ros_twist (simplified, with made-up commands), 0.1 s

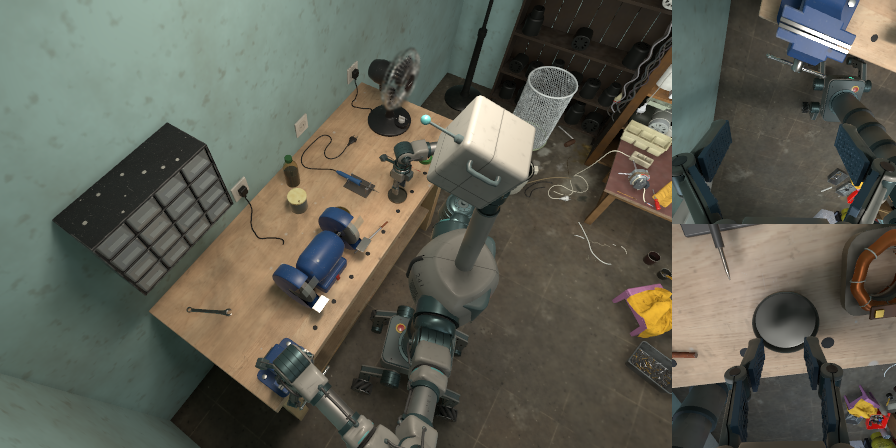R 251 -459 70, 0 0 -100, -40 -92 0, 39. L 337 419 323, 0 0 -100, 0 -100 0, 96. Base. Camera 148 574 1472, 19 -48 -86, -95 -29 -4

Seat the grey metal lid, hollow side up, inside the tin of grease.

right_twist: {linear: {x: 0.003, y: -0.005, z: -0.082}, angular: {x: 0.00, y: 0.00, z: 0.00}}
right_gripper: {position: 0.039}
left_twist: {linear: {x: 0.000, y: 0.000, z: 0.000}, angular: {x: 0.00, y: 0.00, z: 0.00}}
left_gripper: {position: 0.096}
cmd_vel: {linear: {x: 0.000, y: 0.000}, angular: {z: 0.00}}
